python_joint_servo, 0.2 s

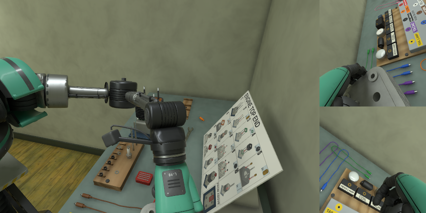R joints 81 46 -53 116 61 -95 48, 505 -129 275, -1 -1 -100, 98 17 -1, 10, tips 18 29 106, 18 65 108, 7 43 74, -10 40 66, -22 39 59. L joints 76 51 -57 96 86 -71 -12, 559 170 204, 1 1 -100, -63 78 0, 96, tips 16 12 122, 21 -117 116, 4 -116 120, -12 -116 116, -28 -108 100. Torso joints 246. Base. Camera 645 5 582, -45 75 -49, 86 51 -1
right.servo_j([1.412, 0.805, -0.923, 2.025, 1.058, -1.656, 0.829])
right.gripper.move(0.010)
right.move_thumb(0.018, 0.029, 0.106)
right.move_index(0.018, 0.065, 0.108)
right.move_middle(0.007, 0.043, 0.074)
right.move_ring(-0.010, 0.040, 0.066)
right.move_little(-0.022, 0.039, 0.059)
left.servo_j([1.329, 0.899, -0.991, 1.675, 1.493, -1.241, -0.215])
left.gripper.move(0.096)
left.move_thumb(0.016, 0.012, 0.122)
left.move_index(0.021, -0.117, 0.116)
left.move_middle(0.004, -0.116, 0.120)
left.move_ring(-0.012, -0.116, 0.116)
left.move_little(-0.028, -0.108, 0.100)
torso.move(0.246)
base.move(0.000, 0.000, 0.000)

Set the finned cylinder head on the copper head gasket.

right.servo_j([1.411, 0.807, -0.922, 2.029, 1.058, -1.656, 0.831])
right.gripper.move(0.009)
right.move_little(-0.021, 0.039, 0.059)
left.servo_j([1.349, 0.910, -0.961, 1.701, 1.577, -1.302, -0.303])
left.move_thumb(0.013, -0.036, 0.121)
left.move_index(0.021, -0.090, 0.123)
left.move_middle(0.004, -0.092, 0.124)
left.move_ring(-0.011, -0.101, 0.121)
left.move_little(-0.029, -0.111, 0.097)
